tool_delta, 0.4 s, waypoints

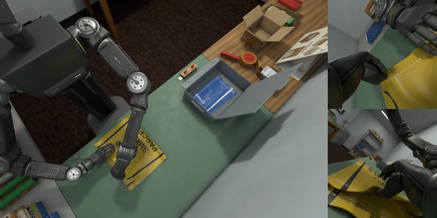R -313 902 101, 47 78 42, 58 -63 52, 36, tips 12 15 105, 18 63 105, 4 63 105, -11 64 102, -23 66 92. L -223 860 -17, 11 99 -11, 71 0 71, 0, tips 13 -34 103, 18 -47 104, 4 -46 104, -11 -44 103, -24 -45 91. Base. Camera 951, 0 94 35, 100 1 0

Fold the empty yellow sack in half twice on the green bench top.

R500497500500500500486t500508500i500493500m500493500r500491500l500491500 L500500500500500500499t501495498i500502499m500501499r500499500l500500500 B500500500
